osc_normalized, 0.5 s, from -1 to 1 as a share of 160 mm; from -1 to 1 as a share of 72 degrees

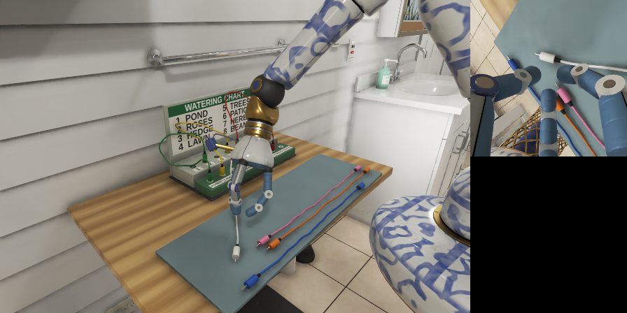R 364 340 95, -25 45 -85, 37 -77 -52, 20, tips 0 -18 146, 16 9 147, -16 9 146. Base. Camera -53 631 446, 76 -50 -42, -56 -83 -1

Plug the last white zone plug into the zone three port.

[0.076, 0.010, -0.130, 0.081, 0.042, 0.287, 0.72, 0.000, 0.000, 0.000, 0.000, 0.000, 0.000, 0.000, 0.000, 0.000, 0.000, 0.000, 0.000]
